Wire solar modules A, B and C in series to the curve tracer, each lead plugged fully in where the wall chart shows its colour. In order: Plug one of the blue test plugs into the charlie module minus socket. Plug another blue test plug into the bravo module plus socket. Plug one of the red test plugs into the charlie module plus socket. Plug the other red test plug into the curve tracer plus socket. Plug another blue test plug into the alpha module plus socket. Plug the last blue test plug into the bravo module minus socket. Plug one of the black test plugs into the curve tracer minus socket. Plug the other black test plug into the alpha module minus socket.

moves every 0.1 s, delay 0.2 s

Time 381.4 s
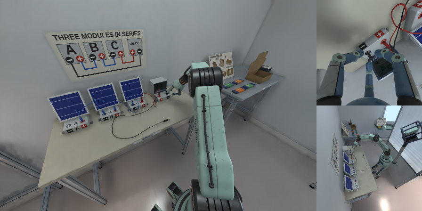C539 R526618437464588532421453539030t500477647i520512647m480512647e536540334

R478504453489488474500
R477506453490487473500
R478506453491487473500
R478506455493486473500
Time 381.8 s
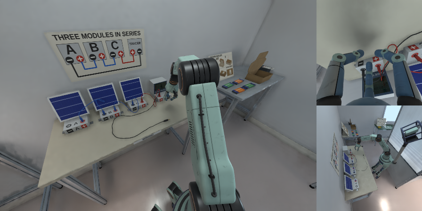C539 R518620416496599515404492528030t500477647i520512647m480512647e524532324

R479507458494484474500
R480508460495483474500
R481509462497483475500
R483509465499482475500
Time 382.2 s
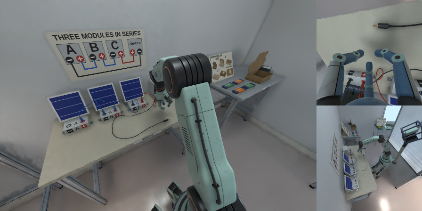C539 R510622397532594510405531505030t500477647i520512647m480512647e514528315

R486510468500481476500
R491510475500483480500
R494510481500486483500
R498511487499490488500
